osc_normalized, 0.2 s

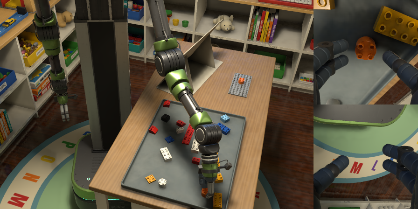R -78 -253 541, 38 8 -92, 90 19 39, 45, tips 0 -32 145, 12 30 147, -12 30 147. L 656 421 825, 0 0 -100, 100 7 0, 46, tips 0 32 146, 12 -31 147, -12 -31 147. Base. Camera 1506 174 1989, -76 5 -65, 5 100 1

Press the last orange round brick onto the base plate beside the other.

[0.000, 0.000, 0.000, 0.000, 0.000, 0.000, 0.28, 0.000, 0.000, 0.000, 0.000, 0.000, 0.000, 0.000, 0.000, 0.000, -0.002, -0.003, -0.051, 0.000, 0.000, 0.000, 0.36, 0.000, -0.027, 0.000, 0.000, 0.025, -0.001, 0.000, 0.024, -0.001, 0.000, 0.000, 0.000]
